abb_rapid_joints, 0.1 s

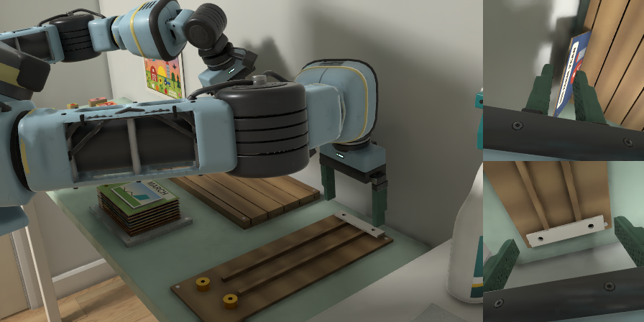R joints 125 37 -102 70 -87 77 -145, 652 -294 837, 9 0 -100, 4 100 0, 110. L joints 124 14 -86 73 71 -83 148, 672 60 928, 40 0 -92, -92 1 -40, 24. Torso joints 346. Base. Camera 40 -853 1278, 52 76 -39, 81 -58 -5
T_ROB_R: MoveAbsJ [124.7,37.0,-102.5,69.6,-86.7,76.8,-145.1], vmax, fine, tool0;
T_ROB_R: g_MoveTo 110.0;
T_ROB_L: MoveAbsJ [123.6,14.1,-86.2,72.5,70.8,-82.8,148.5], vmax, fine, tool0;
T_ROB_L: g_MoveTo 24.0;
Set_torso [346.4];
Set_base [0.0,0.0,0.0];

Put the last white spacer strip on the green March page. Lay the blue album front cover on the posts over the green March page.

T_ROB_R: MoveAbsJ [123.9,35.0,-102.0,65.1,-86.7,76.3,-149.9], vmax, fine, tool0;
T_ROB_L: MoveAbsJ [123.6,14.2,-86.2,72.6,70.9,-82.8,148.5], vmax, fine, tool0;
Set_base [-0.1,0.0,0.0];
